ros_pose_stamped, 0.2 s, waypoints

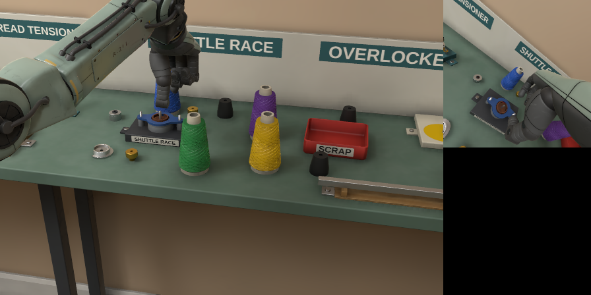R 634 46 84, 0 0 -100, 93 36 0, 33, tips 21 20 133, 21 92 135, 8 53 90, -14 49 79. Camera -157 -558 546, 74 45 -50, 53 -85 1
pose: {position: {x: 0.6338, y: 0.0462, z: 0.0836}, orientation: {x: -0.565, y: -0.825, z: 0.001, w: 0.000}}
gripper: {position: 0.0330}
thumb: {thumb_x: 0.0212, thumb_y: 0.0203, thumb_z: 0.1331}
index: {index_x: 0.0212, index_y: 0.0922, index_z: 0.1345}
middle: {middle_x: 0.0080, middle_y: 0.0526, middle_z: 0.0899}
ring: {ring_x: -0.0135, ring_y: 0.0487, ring_z: 0.0794}

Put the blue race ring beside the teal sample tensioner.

pose: {position: {x: 0.6280, y: 0.0616, z: 0.0639}, orientation: {x: -0.566, y: -0.824, z: 0.000, w: 0.001}}
thumb: {thumb_x: 0.0210, thumb_y: 0.0197, thumb_z: 0.1330}
index: {index_x: 0.0205, index_y: 0.0920, index_z: 0.1349}
middle: {middle_x: 0.0080, middle_y: 0.0528, middle_z: 0.0901}
ring: {ring_x: -0.0135, ring_y: 0.0487, ring_z: 0.0795}
